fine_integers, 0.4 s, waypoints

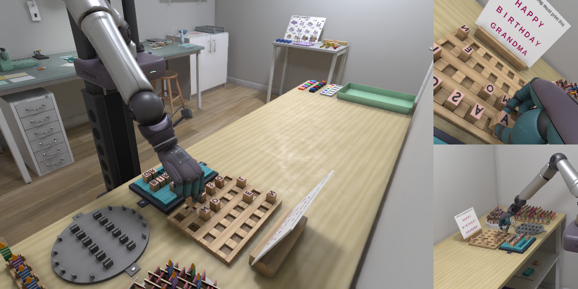R 658 -201 61, 0 0 -100, 100 3 0, 4, tips 15 34 124, 15 64 125, 6 43 68, -9 40 60, -21 39 55. Camera 1024 -537 503, -55 66 -51, 76 65 2
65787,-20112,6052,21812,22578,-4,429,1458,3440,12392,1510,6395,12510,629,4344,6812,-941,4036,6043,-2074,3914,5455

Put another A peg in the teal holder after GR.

61195,-19289,9087,21818,22570,-4,0,2004,7148,10412,2360,2476,10423,630,4345,6467,-1001,4093,5776,-2087,4024,5229
